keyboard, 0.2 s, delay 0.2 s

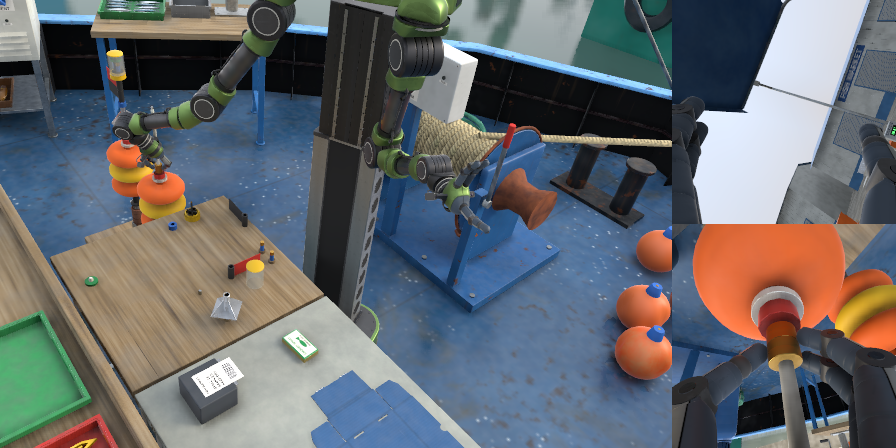R -553 1276 1853, 3 90 43, -96 -9 26, 24, tips 0 -22 144, 12 19 146, -12 19 146. L 410 747 1068, 25 -59 -77, 18 81 -56, 126, tips 0 75 145, 12 -74 147, -12 -74 147. Base. Camera 2178, 6 63 78, 100 -10 0

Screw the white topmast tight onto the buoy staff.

R> r1 w1 q24 x2
